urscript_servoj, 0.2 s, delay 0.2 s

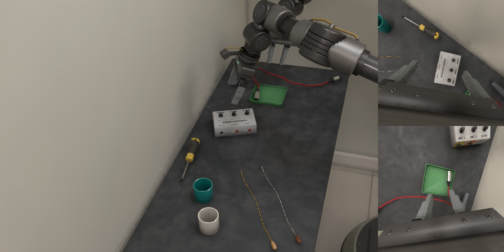R joints 117 25 -124 88 -51 21 41, 632 -187 971, 18 23 -96, 87 41 26, 39. L joints 110 -3 -113 51 -79 9 165, 711 108 1015, 35 15 -93, 39 -92 0, 110. Torso joints 673. Camera 320 1376 1906, 32 -72 -61, -93 -35 -8
servoj([2.0360, 0.4358, -2.1658, 1.5376, -0.8856, 0.3662, 0.7201]) # right
rq_move(164) # right
servoj([1.9221, -0.0465, -1.9733, 0.8832, -1.3729, 0.1620, 2.8854]) # left
rq_move(0) # left
set_torso([0.673])

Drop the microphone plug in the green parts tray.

halt
